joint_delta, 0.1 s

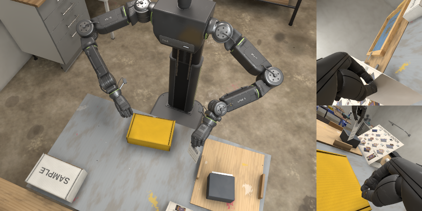R joints 77 53 -100 104 97 -19 -16, 513 -94 1029, 7 31 -95, 55 78 30, 0, tips 13 38 103, 18 45 106, 3 42 105, -10 42 102, -23 44 92. L joints 40 67 -53 115 23 -40 38, 568 275 1075, 46 9 -88, -83 39 -39, 0, tips 13 -38 104, 15 -45 105, 5 -38 53, -8 -36 47, -18 -35 43. Torso joints 855. Base. Camera 1016 302 2109, -48 -22 -85, -40 91 -1

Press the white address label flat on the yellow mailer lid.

R501484505491500489474500t500502500i499497499m500499500r500500500l500501500 L554512445492646580353501t501487494i502516492m500500500r500501500l500500500 B500500500
